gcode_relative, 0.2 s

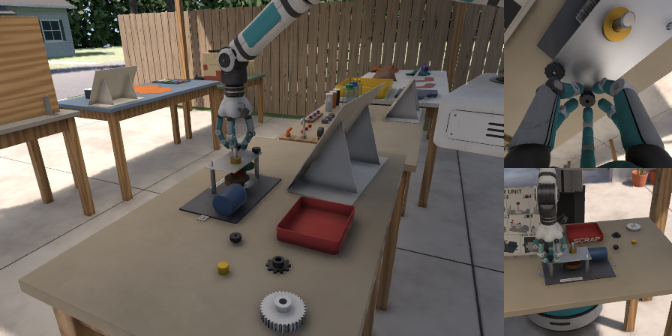R 749 38 111, 0 0 -100, 100 8 0, 35, tips 0 -25 147, 24 -8 147, 15 21 147, -15 20 147, -24 -8 147. Camera 44 775 438, 61 -70 -37, -76 -65 -3

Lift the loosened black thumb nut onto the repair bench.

G91 G1 X0.3 Y-0.8 Z-0.1 A-0.3 B-0.1 C-22.3 S35.0
